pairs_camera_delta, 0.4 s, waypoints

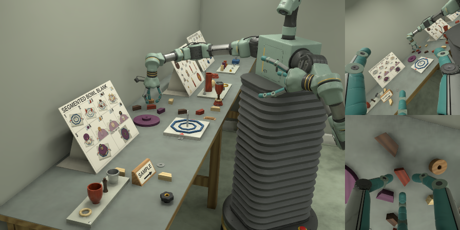R -125 -89 2165, -5 89 46, 63 -32 70, 49, tips 0 -32 146, 28 16 146, -28 16 146. L 373 -150 1426, -69 -21 69, 72 -20 66, 142, tips 0 82 147, 71 -41 147, -71 -41 147. Base. Camera 778, 1 -93 -37

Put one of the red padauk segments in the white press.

R: position x=+0 y=+31 z=+12 rotation rx=-0.1 ry=+0.0 rz=-0.2 grip=-9 thumb thumb_x=+0 thumb_y=+3 thumb_z=+0 index index_x=-4 index_y=-2 index_z=+0 middle middle_x=+4 middle_y=-2 middle_z=+0 | L: position x=+0 y=+0 z=+0 rotation rx=+0.0 ry=+0.0 rz=+0.0 | base forward=+0 left=+0 turn_left=+0.0
